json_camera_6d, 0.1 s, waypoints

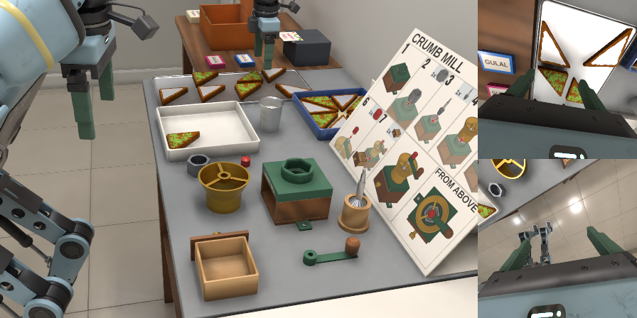R -205 -71 734, -4 84 54, -1 54 -84, 110. L 65 -275 1380, -4 84 54, 23 54 -81, 86. Base. Camera 580, 4 -84 -54
{"right": {"position": [-0.205, -0.071, 0.734], "rotation": [0.999, 0.036, 0.013, -0.009, 0.541, -0.841], "gripper": 0.110}, "left": {"position": [0.065, -0.275, 1.380], "rotation": [0.973, -0.087, 0.214, 0.227, 0.536, -0.813], "gripper": 0.086}, "base": [0.000, 0.000, 0.000]}

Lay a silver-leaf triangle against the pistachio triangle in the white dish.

{"right": {"position": [-0.205, -0.071, 0.734], "rotation": [0.999, 0.037, 0.013, -0.009, 0.541, -0.841], "gripper": 0.110}, "left": {"position": [0.077, -0.284, 1.394], "rotation": [0.973, -0.091, 0.211, 0.227, 0.539, -0.811], "gripper": 0.086}, "base": [0.000, 0.000, 0.000]}
